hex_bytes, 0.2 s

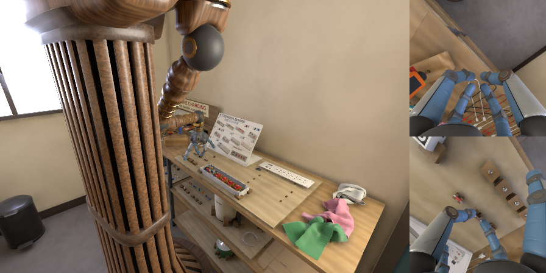R -33 630 1234, 4 100 3, -63 0 77, 21, tips 0 -20 179, 133 0 167, 0 21 180, -132 0 168. L -439 547 1494, 0 100 0, -76 0 -65, 24, tips 0 22 179, 21 0 179, 0 -21 179, -22 0 179. Camera 677, 0 37 93, 100 0 0

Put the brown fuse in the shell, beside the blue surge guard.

7F9806787800800800F89800800800800800800800800800800800800800800800800800800E0F800800800800800800800800800800800800
